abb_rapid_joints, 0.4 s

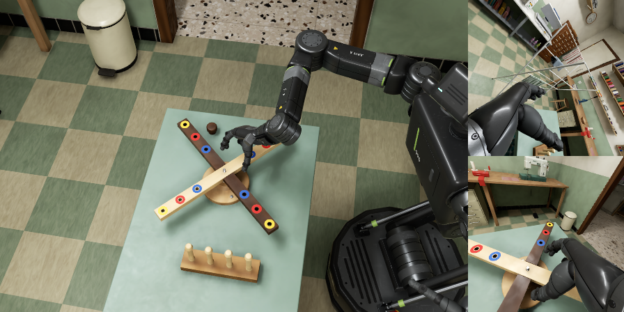R joints 99 36 -90 103 48 -98 135, 593 -178 119, 38 20 -90, 45 -89 -1, 83, tips 15 -3 125, 23 95 126, 6 96 125, -10 40 66, -21 39 59. L joints -1 60 79 142 76 -92 129, 329 420 377, 88 -46 -6, -42 -84 34, 96, tips 15 12 123, 21 -106 124, 4 -106 125, -13 -107 122, -28 -104 102. Torso joints 206. Base. Camera 686 693 1464, -6 -54 -84, -99 16 -4
T_ROB_R: MoveAbsJ [98.6,36.4,-89.5,103.2,48.2,-97.7,135.3], vmax, fine, tool0;
T_ROB_R: g_MoveTo 83.2;
T_ROB_R: Set_thumb [14.7,-2.7,124.5];
T_ROB_R: Set_index [23.4,95.3,125.8];
T_ROB_R: Set_middle [6.5,95.8,125.4];
T_ROB_R: Set_ring [-10.0,39.9,65.8];
T_ROB_R: Set_little [-21.2,39.0,59.3];
T_ROB_L: MoveAbsJ [-1.2,60.4,79.1,142.3,76.5,-91.8,129.1], vmax, fine, tool0;
T_ROB_L: g_MoveTo 96.0;
T_ROB_L: Set_thumb [15.0,12.0,123.1];
T_ROB_L: Set_index [21.1,-105.6,124.2];
T_ROB_L: Set_middle [4.0,-106.2,125.3];
T_ROB_L: Set_ring [-12.6,-106.9,121.5];
T_ROB_L: Set_little [-28.2,-104.4,102.2];
Set_torso [206.0];
Set_base [0.0,0.0,0.0];

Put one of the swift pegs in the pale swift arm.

T_ROB_R: MoveAbsJ [98.9,36.3,-89.3,103.2,48.4,-97.9,135.1], vmax, fine, tool0;
T_ROB_R: g_MoveTo 81.3;
T_ROB_R: Set_thumb [14.7,-5.3,124.5];
T_ROB_R: Set_index [20.9,98.9,125.8];
T_ROB_R: Set_middle [5.0,79.5,120.9];
T_ROB_R: Set_ring [-10.1,40.1,65.5];
T_ROB_R: Set_little [-21.1,39.6,58.5];
